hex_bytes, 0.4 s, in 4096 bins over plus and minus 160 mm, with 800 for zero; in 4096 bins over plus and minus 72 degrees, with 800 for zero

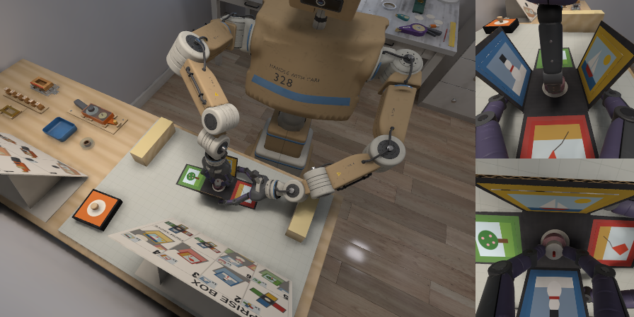R -52 787 410, 1 100 0, 95 -1 -32, 21, tips 0 -20 145, 0 18 146. L -14 787 398, -86 42 30, 32 0 95, 119, tips 0 68 146, 0 -68 147. Base. Camera 831, 2 84 54, 100 -2 0

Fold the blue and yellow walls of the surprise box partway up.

800800800800800800C1080077A80E80087781488A7FF7D48008008001768007F47F2800826808800800800
